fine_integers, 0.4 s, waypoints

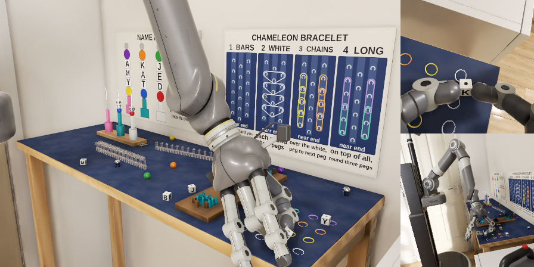R 342 -514 28, -1 -65 -76, -99 -11 10, 10, tips 0 -20 157, 30 105 171, 0 14 160, -30 106 171. Base. Camera -156 -706 336, 78 57 -26, 59 -81 0
34166,-51389,2832,19189,-16548,6029,1048,0,-1964,15737,3034,10522,17131,0,1414,15964,-3035,10556,17074,0,0,0

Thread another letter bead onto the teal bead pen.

33027,-51599,1091,17962,-16597,6388,0,0,-1857,15678,3034,10511,17066,0,1092,15807,-3034,10519,17095,-2,1,-2
